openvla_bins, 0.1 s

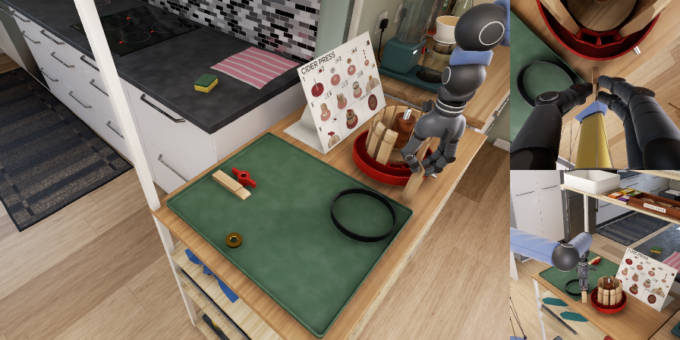R 447 -10 870, 2 72 69, 100 -2 0, 5, tips 0 -13 176, 15 14 178, -15 14 178. Base. Camera 736, -1 -72 -69

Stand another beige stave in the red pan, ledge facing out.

128 128 128 128 128 128 0 128 128 128 128 128 128 128 128 128 128 128 128
